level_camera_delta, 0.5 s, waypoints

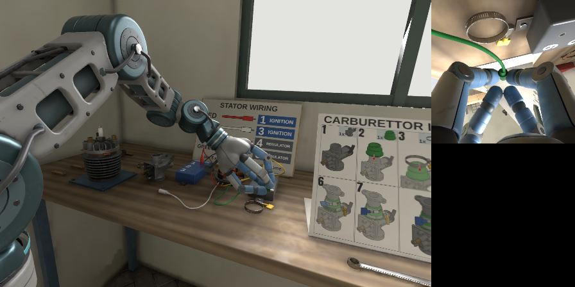R 143 237 529, 77 63 -15, 63 -69 35, 14, tips 0 -19 157, 18 0 156, 0 14 155, -14 0 154. Base. Camera 316, 1 25 97, 100 -4 0

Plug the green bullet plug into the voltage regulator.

R509516550508499496495t500504499i495500498m500498499r501500500 B500500500
